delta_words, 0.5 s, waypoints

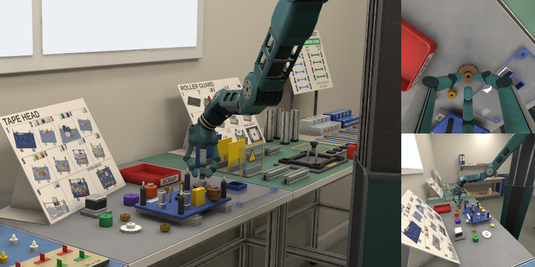R 17 508 2003, 0 100 0, 89 0 -46, 26, tips 0 -21 152, 19 11 152, -18 10 152. Base. Camera 1401, 0 19 98, 100 -3 0

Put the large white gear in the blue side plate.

R left 18 up 77 near 43 ccw 1 open 1t500500500i499499500m499500500 B500500500
